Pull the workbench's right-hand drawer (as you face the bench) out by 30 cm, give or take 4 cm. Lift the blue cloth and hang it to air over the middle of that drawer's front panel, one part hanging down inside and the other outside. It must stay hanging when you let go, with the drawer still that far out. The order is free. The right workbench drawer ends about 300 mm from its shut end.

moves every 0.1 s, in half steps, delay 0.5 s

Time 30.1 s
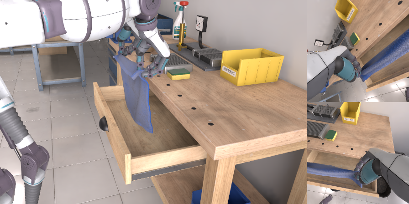C525 R490569467455586525589542517000t524552651i531572654m506567653e408520369 L467569529455586524417469454000t522445650i530433653m505430654e462488614

R490514497 L490514500
R470542487 L469542489
R452568479 L450566480
R443576475 L442576476501500502500e530524460
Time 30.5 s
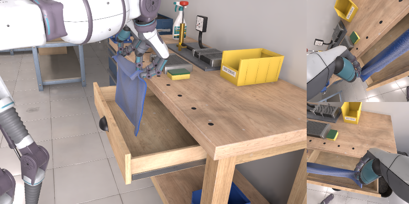C525 R490569468454585525589542518000t524552651i531572654m506567653e409521370 L467570529454585525417469454000t522445650i530433653m505430654e462488615

R443574475 L443576478
R443574478 L442574479
R443568478 L440570480
R439562476 L436564478
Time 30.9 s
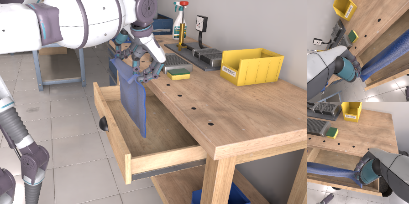C525 R486575467454585525589542518000t524552651i531572654m506567653e407523368 L463575528455586525417469454000t522445650i530433653m505430654e463490614

R438556474 L433556475e529534445
R434548472 L432548473e529532443
R437542473 L433544475e527534439
R439544476 L437546480e523540445
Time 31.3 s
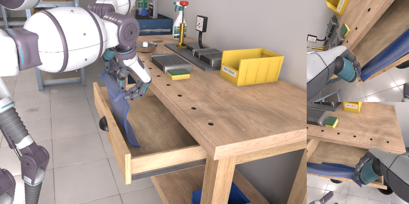C525 R475590462454585525589542518000t524552651i531572654m506567653e397531361 L452590524454585526417469454000t522445650i530433653m505430654e469496605

R450544480 L447544483e519540448
R461548485 L459548486e514540459
R470550487 L466552488e511542464
R474552489 L470554490e507544467
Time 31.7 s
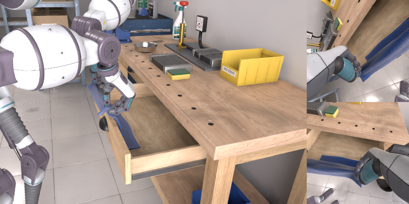C525 R462601457454585525589542518000t524552651i531572654m506567653e386536355 L439601519455585526417470454000t523445650i530433653m505430654e475503594

R474552489 L470554490498500501500e505542471
R474552489 L473552491e503540470
R480540490 L477542492
R488524494 L488524497
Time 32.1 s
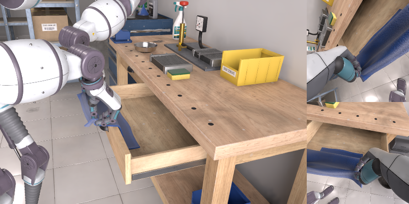C525 R452611453454585525589542518000t524552651i531572654m506567653e377540350 L429610515455585526417470454000t523445650i530433653m505430654e479511583

hold
hold
R500500500
hold
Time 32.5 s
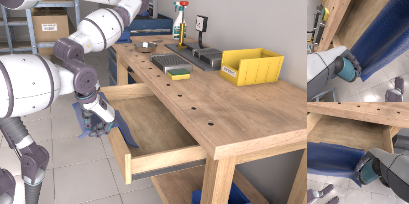C525 R447621451454585525589542518000t524552651i531572654m506567653e372545349 L423621513454585525417469454000t523445650i530433653m505430654e480519576

hold
Rt500518493i499484494m500497498 Lt502486494i499511495m501506497
Rt498502499i499496498m499504501 Lt500502500i499500499m501498499
Rt497488502i499505500m499511502 Lt499516503i500490501m501492500
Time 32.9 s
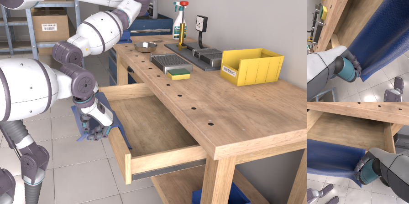C525 R446623451454585525589542518000t524552651i531572654m506567653e370546349 L422623513454585525417469454000t523445650i530433653m505430654e480522574

Rt497485502i499507500m500512502 Lt498519504i500488502m500491501
Rt498484502i500507500m500510501 Lt499516503m500492501
Rt499492501m500503500 Lt500507501m500497501
Rt500498500i500501500 Li500499500
R500498500i500501500m500500499 L500498500
R500480490t500498500i500503500m500503500 L506476508499496506500t500503500i500497500m500497500
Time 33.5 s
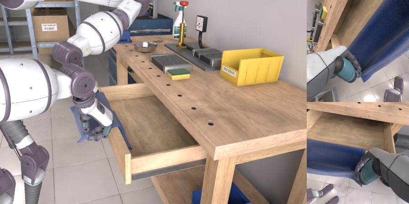C525 R445623451454585525589542518003t523549651i530573654m506572654e370546349 L422623513454585525417469454000t522448650i530430653m506428653e480522574

R498456477t500499500i500501500m500502500 L515446516497494512500t500501500i500499500m500499500
R496440465t500495500i500504500m500504500 L522428526494492515500t500504500i500496500m500496500
R493438460t500498500i500501500m500501500 L524426532493492518500t500501500i500499500m500499500e470438600
R493440455t500495500i500504500m500504500 L537432542495492514500t500504500i500496500m500496500e461440605
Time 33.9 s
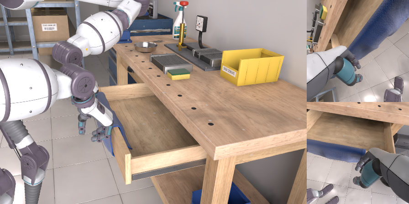C525 R446623451454585525589542518025t521535653i530580654m506580655e370546349 L422623513454585525417469454022t521463653i530420655m506421655e480522574

R497442447t500499500i500501500m500501500 L553436553497496510500t500501500i499500500m500499500
R497444440501500502500t500496500i500504500m500504500 L562440566499498506500t500504500i500496500m500496500
R496444435t500499500i500501500m500501500 L565444573500498503500t500501500i500499500m500499500
R495444434t500496500i500504500m500504500 L568444577500498503500t500504500i500496500m500496500
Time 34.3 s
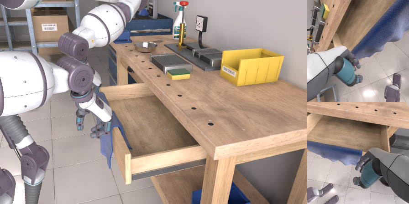C525 R445616447454585525589542518028t521534653i530582654m506582654e367542346 L425614516448583522421463452026t521465653i530419655m506419655e477515585

R497444432t500499500i500501500m500501500e463458478 L570444575501498504500t500501500i500499500m500499500e424474592
R497444432t500496500i500504500m500504500 L571444574t500504500i500496500m500496500e428482580
R498448434t501493500i500507500m500507500 L569448571500500503500t500507500i500494500m500494500e429490571
R498464454t501492500i500507500m500507500 L546464551501500502500t500509500i500492500m500492500
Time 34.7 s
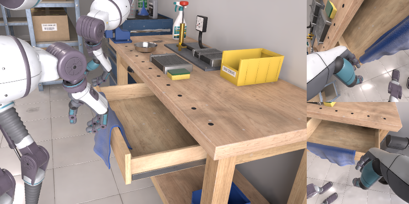C525 R444603436455585525589542518035t521531653i530585654m506585654e360534341 L434600526441579517426455450032t521468653i530416655m506416655e467504608

R500482480m500505500 L520484523i500494500m500494500
hold
Rt500499500
hold
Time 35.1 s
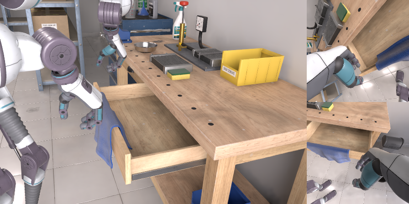C525 R443592422455585526589542518040t521528653i530588654m506588654e352526336 L448588541439578515428453450038t521471653i530413655m506413655e451500629

hold
R498500501
L497498500
hold
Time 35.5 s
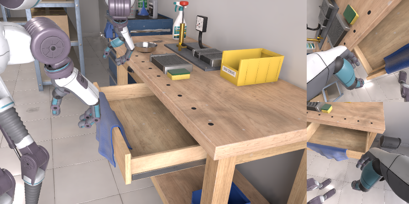C525 R443587417454585526589542518055t522520653i530595654m506596654e349523335 L454583548438577515428452449054t521479653i530405655m506405655e445499635

hold
hold
hold
hold
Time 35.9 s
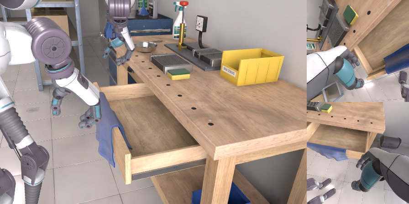C525 R443587417454585526589542518055t522520653i530595654m506596654e349523335 L454584548438577515428452449054t521479653i530405655m506405655e445499635

hold
hold
hold
hold
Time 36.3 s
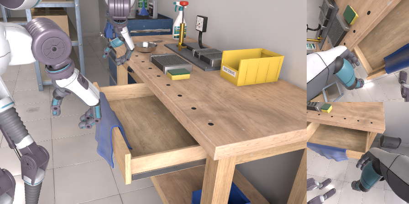C525 R443587416454585526589542518055t522520653i530595654m506596654e349523335 L454583548438577515428452449054t521479653i530405655m506405655e445499635

hold
hold
hold
hold
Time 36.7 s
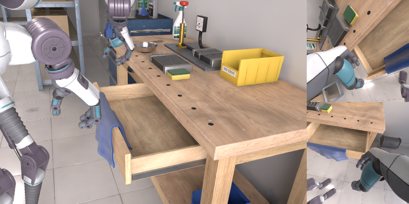C525 R443587416454585526589542518055t522520653i530595654m506596654e349523335 L454583548438577515428452449054t521479653i530405655m506405655e445499635

hold
hold
hold
hold
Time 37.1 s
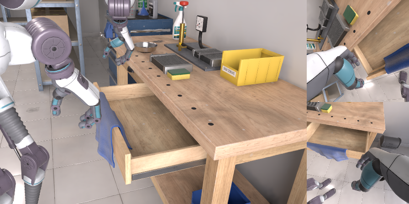C525 R443587417454585526589542518055t522520653i530595654m506596654e349523335 L454583548438577515428452449054t521479653i530405655m506405655e445499635

done
